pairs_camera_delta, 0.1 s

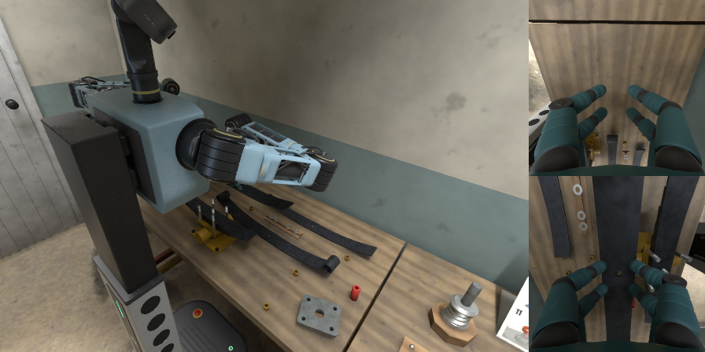R -84 24 982, -1 85 53, -66 39 -64, 30, tips 19 -21 131, 19 25 131, -19 25 131, -19 -21 131. L -398 -184 1244, -2 85 52, 66 -38 65, 28, tips 18 22 131, 19 -22 131, -19 -22 131, -19 22 131. Base. Camera 740, 2 -85 -52

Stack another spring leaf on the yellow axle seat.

R: position x=-50 y=+25 z=-22 rotation rx=-0.5 ry=-0.6 rz=+0.2 grip=-14 thumb thumb_x=+0 thumb_y=+29 thumb_z=-15 index index_x=+0 index_y=-43 index_z=-24 middle middle_x=+0 middle_y=-43 middle_z=-24 ring ring_x=+0 ring_y=+41 ring_z=-25 | L: position x=+0 y=+0 z=+0 grip=+1 thumb thumb_x=+0 thumb_y=+0 thumb_z=+0 index index_x=+0 index_y=+0 index_z=+0 middle middle_x=+0 middle_y=+0 middle_z=+0 ring ring_x=+0 ring_y=+1 ring_z=+0 | base forward=+0 left=+0 turn_left=+0.0
